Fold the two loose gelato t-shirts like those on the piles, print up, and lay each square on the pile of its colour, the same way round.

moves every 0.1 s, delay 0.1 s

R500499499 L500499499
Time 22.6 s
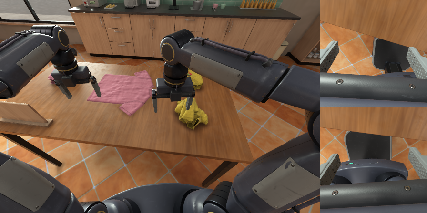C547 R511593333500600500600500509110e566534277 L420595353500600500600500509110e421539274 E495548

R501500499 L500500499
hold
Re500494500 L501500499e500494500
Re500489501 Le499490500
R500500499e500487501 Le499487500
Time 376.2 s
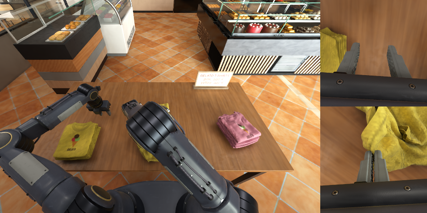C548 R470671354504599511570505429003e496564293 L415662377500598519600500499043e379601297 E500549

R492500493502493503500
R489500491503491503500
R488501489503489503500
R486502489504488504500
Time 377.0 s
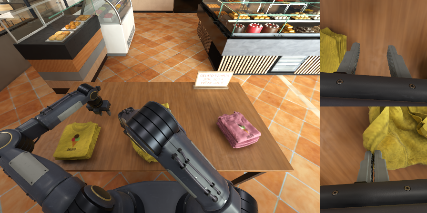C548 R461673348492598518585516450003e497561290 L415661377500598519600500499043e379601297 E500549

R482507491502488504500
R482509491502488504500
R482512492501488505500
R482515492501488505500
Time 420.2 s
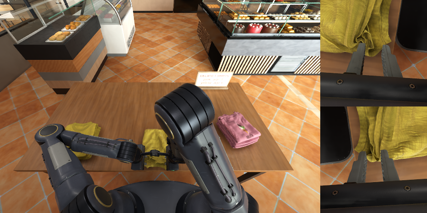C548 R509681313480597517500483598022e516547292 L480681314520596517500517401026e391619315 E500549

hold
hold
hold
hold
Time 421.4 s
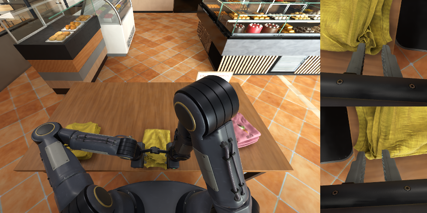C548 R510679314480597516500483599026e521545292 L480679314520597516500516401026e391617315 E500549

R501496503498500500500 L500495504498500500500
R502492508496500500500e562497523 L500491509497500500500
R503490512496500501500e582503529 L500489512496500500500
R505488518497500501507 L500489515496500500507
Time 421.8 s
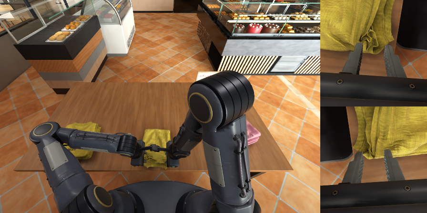C548 R510678315480597513500487599034e533544297 L480677316520597513500514401034e391615315 E500549

R504488523496500501500 L498489522496500499500
R503490528495500501506e542512514 L498491527495500499506e498499498
R503492529495500501500e541520516 L499493530495500499500e501502501
R501494529496500501507e528515513 L499494530496501500507e504502504
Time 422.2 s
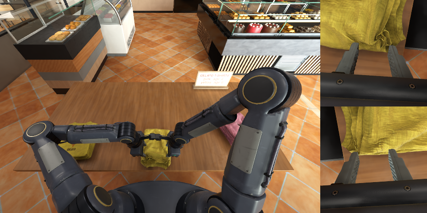C548 R511673325479598507500493600047e560548306 L479673325521598507500507400047e389612313 E500549

R503496531496500501500e528522516 L500495530496500500500e506502506
R500497530496500500504e520522517 L500497530496500500504e508503508
R501499531495500500500e515523517 L500500530495500500500e510503509
R500500530495500500504e505520516 L501501530495500500504e512503511
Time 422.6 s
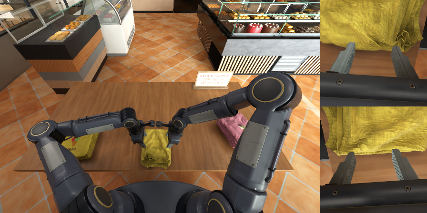C548 R512671338479598501500499600058e572557312 L479671338522598500500500400058e391613315 E500549

R499502530495500500500e502521517 L502502531496500501500e514504513
R499503529496500499503e499520517 L503503529496500501503e516505513
R499505527496500499500 L504504527496500501500e516506513
R499505525497500499500 L503505524497500501500
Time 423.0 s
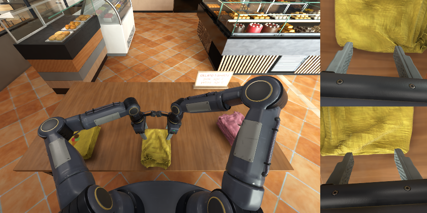C548 R511672350479598494500506600065e573565318 L479672351521598493500493400065e397615320 E500549

R498505520497500499500 L504505520498500501500
R498504515498500500503 L503504516498500500503
R499503511499500500500 L502503511498500500500
R500502507 L501502506
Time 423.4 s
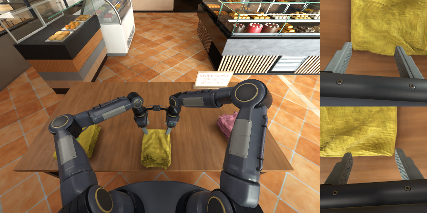C548 R510674359480597489499511599068e571572324 L481674360520597489500488401068e403616324 E500549

L501501502
R500500500500500500500
hold
hold
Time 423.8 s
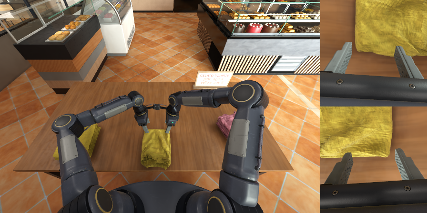C548 R510675361480597488500512599068e571573325 L481675362520597488499487401068e404617325 E500549

hold
hold
L500498499
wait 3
R500503500 L500503500
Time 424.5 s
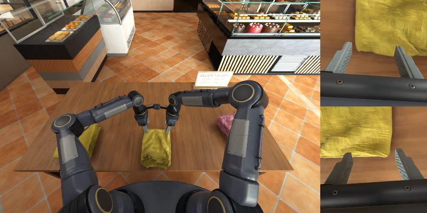C548 R510675361480597488500512599068e571574325 L481675362520597488499488401068e404617325 E500549

R500508501 L501508501
R500513503 L501514503
R500517503 L501518503e503513501
R500520503 L501520503e505515502
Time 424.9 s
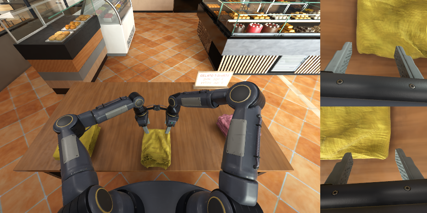C548 R510679362480597488500512599068e570576326 L481679363520597488499487401068e405618325 E500549

R500520502 L501520502e505513502
R500520501 L501520501e504513501
R500520500 L500519500
R500521500 L500520499
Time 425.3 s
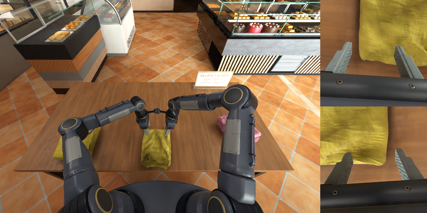C548 R510688363480597488500512599068e569581329 L481688364520597487499487401068e406624326 E500549

R501519499 L500519499
R500516499 L500516499
R500511499500500500494 L500510499500500500494
L500505498
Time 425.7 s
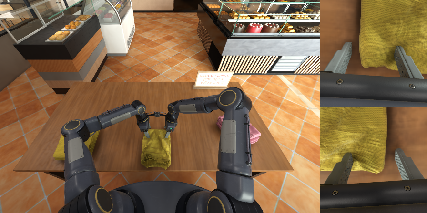C548 R510695363480597488500512599068e568586332 L481695364520597487499487401068e407628325 E500549

R501501498500500500488 L500502497500500500488
R501500496 L500501496
R500500496501500500492 L500501496501500500494
R500500496 L500501495
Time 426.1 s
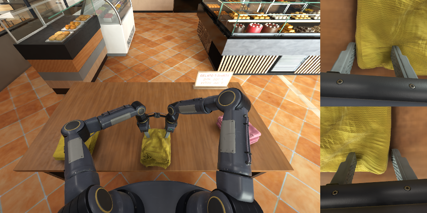C548 R510696363480597488499512599051e567587332 L481696363520597487499487401050e406628325 E500549

R500500496500500500494 L500501496500500500494
R500501495 L501501495
R500501495500500500493 L500501496500500500494
R501501495 L500502495
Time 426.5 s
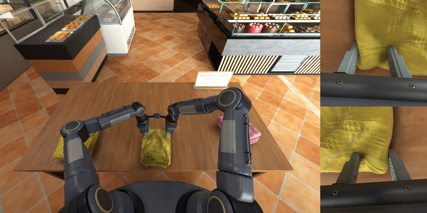C548 R510696361480597488500512599039e567587332 L481696362520597487499487401039e406628325 E500549

R501501496500500500494 L500502495501499500493e498505498
R500501495 L500502495500500501500
R500501495499500500494 L500502496499500500494
R500501495498500500500 L500502495498500500500
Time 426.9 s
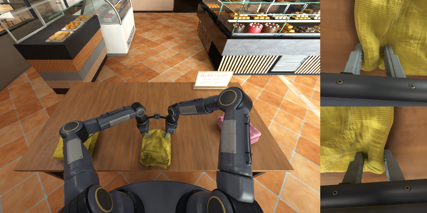C548 R510696360480597488500512599027e568586332 L481696360520597487500487401027e405628325 E500549

R500502495497500500493 L500503495497500500493
R500502494496500500500 L500503494496500500500
R501502495495500500493 L500503495495500500492
R501501495 L500502494
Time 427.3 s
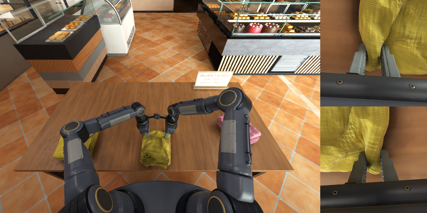C548 R510696358480597483500517599015e568587332 L481696359520596482500482402016e406629325 E500549

R501501495498500500494 L500502495499500501494
R501501494 L500502494
R500502495500500500495 L500502495499500500494
R500501495500500500495 L500502495499500500494
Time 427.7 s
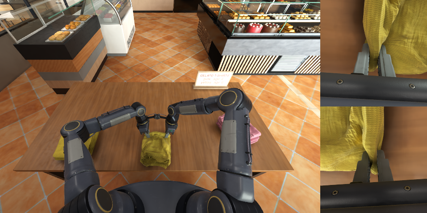C548 R510696357480596481500520598008e568587332 L481696358520596481500480402009e406629325 E500549

L500502496500500500495
L500502497500500500495
hold
hold
hold
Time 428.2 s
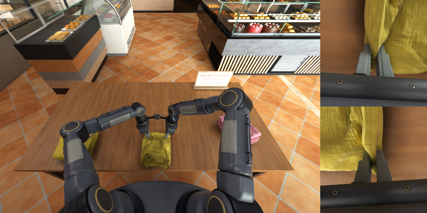C548 R510696357480596481500519598008e569587332 L481696357520596480500480402008e405629325 E500549

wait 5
R500497498 L500498498
R500492498 L500492498
R500484498 L501485498e499496500
R500478498 L501478498
R500470497502500499500 L500471497502500500500
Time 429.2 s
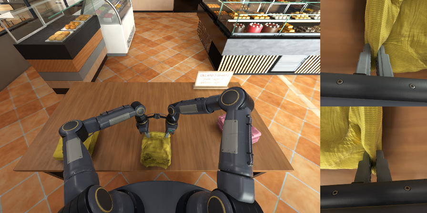C548 R510692356480596481500520598008e569585331 L481693356520596480500479402008e405627324 E500549

R500467495503500499500 L500467496503500500500
R500465493504499500500 L500465494504500500500e494481498
R501464492505499500500 L500463493505500500500e492481496
R501464492505500500500 L500463492505500500500e494480497
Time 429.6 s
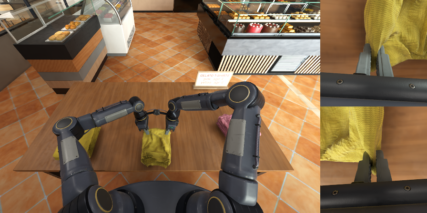C548 R510680355480597484500516599008e570574326 L481680355520597484500483401008e403620324 E500549

R500464493505500500500e503485489 L500464493505500500500e495479497
R500464496506500500500e507476480 L500464495506500500500e496479496
R501463497508500501500 L500463497508500500500e495478495
R500462498509500501500 L500463498509500500500e497476495
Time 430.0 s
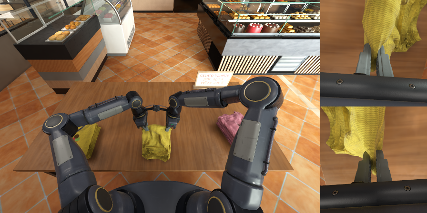C548 R510665352481598492500508600008e573564317 L481665353520598491500491400008e400611322 E500549

R500463498509500500500 L500463499509500500500e498477495
R500463500508500500500 L501463500508500500500e498479495
R500463500509500500500 L501463500508500500500e499479495
R501462502510500500500 L501463502510500500500e499478494
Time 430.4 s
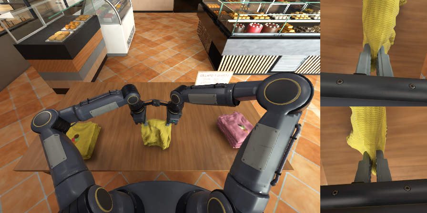C548 R510650352480598504500496600008e575553307 L481650353520598503500503400008e398601320 E500549

R501464504511500500500 L500464505512500501500e499478493
R500464508512500500500 L500464509513500500500e500480493
R500465511513500500500 L500465511512500500500e501482494
R500470512511500500500 L500470511511500500500e501485495
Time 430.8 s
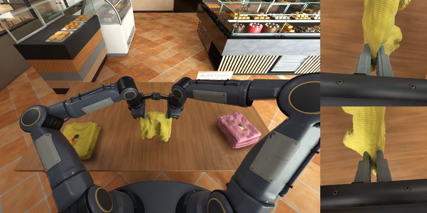C548 R510634354480596519500481598008e576546296 L481634355520596519500519402008e398592317 E500549

R500476511509500500500 L500476510509500500500e501488496
R500482508507500500500 L500482508507500500500e502492498
R500487505505500500500 L500487506505500500500
R501492502503500500500 L500493503
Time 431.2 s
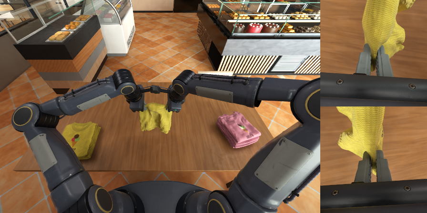C548 R510624359480593532500468595008e576543290 L481624360520593531500531405008e398587315 E500549

hold
L501499499501500500500
hold
R500500499
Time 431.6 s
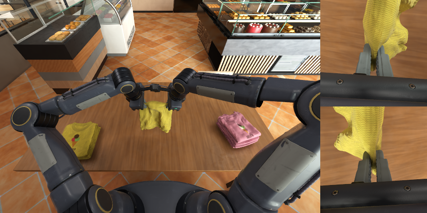C548 R510622360480592534500465594008e576542289 L481622361520592533500534406008e398586315 E500549

hold
hold
hold
hold
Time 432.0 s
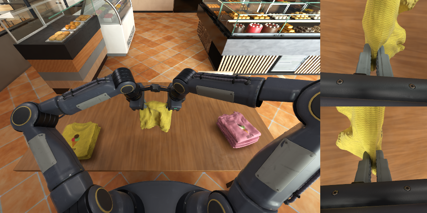C548 R510622360480592534500466594008e576542289 L481622361520592533500534406008e398586315 E500549

L500499499
hold
hold
hold
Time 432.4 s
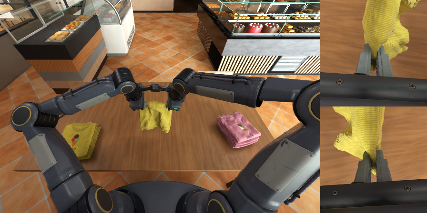C548 R510622360480592534500466594008e576542289 L481622361520592533500534406008e398586315 E500549

hold
hold
hold
hold
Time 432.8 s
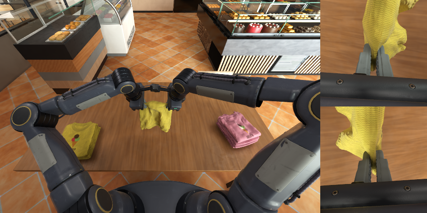C548 R510622360480592534500466594008e576542289 L481622361520592533500534406008e398586315 E500549

hold
hold
hold
hold
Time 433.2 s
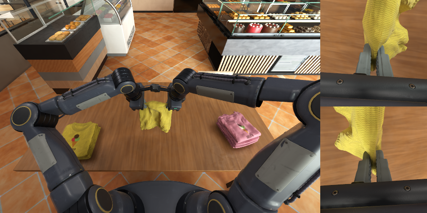C548 R510622360480592534500466594008e576542289 L481622361520592533500534406008e398586315 E500549

hold
hold
hold
hold
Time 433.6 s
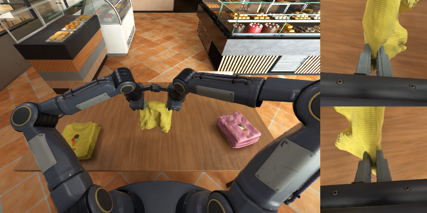C548 R510622360480592534500466594008e576542289 L481622361520592533500534406008e398586315 E500549

hold
hold
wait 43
B499503500
B497510500
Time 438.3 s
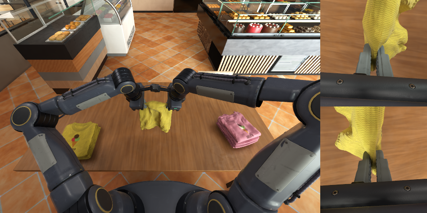C548 R510622360480592534500466594008e576542289 L481622361520592533500534406008e398586315 E500549

B495519500
B492527500
B490534500
B488541500
